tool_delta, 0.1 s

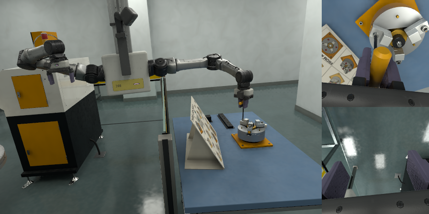R -538 165 1126, 0 100 0, -99 0 -11, 94. L 458 419 1228, 0 100 -1, 66 0 -75, 17. Base. Camera 628, -3 30 95, 100 9 0

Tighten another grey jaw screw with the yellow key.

R500500500 L500500505500500500491 B500500500
